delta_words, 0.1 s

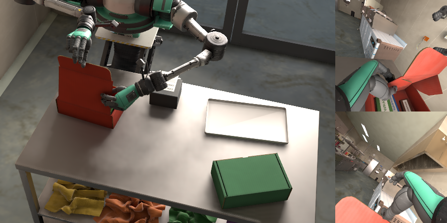R -250 1135 1284, -8 62 -78, -9 -78 -62, 76, tips 14 -2 122, 24 89 125, 6 89 125, -9 40 66, -21 40 60. L -178 1314 1292, -83 43 36, 39 0 92, 4, tips 15 -27 123, 22 -45 123, 6 -47 123, -10 -40 61, -21 -40 55. Base. Camera 1474, 4 73 68, 100 -5 0

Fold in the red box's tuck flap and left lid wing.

R left 2 down 4 near 2 tipnear 1 cw 1 open 8t500494498i500500500m500500500l500500500 L left 2 near 5 tipaway 0 close 4t502480495i499507498m499511495r500500498l500500499 B500500500
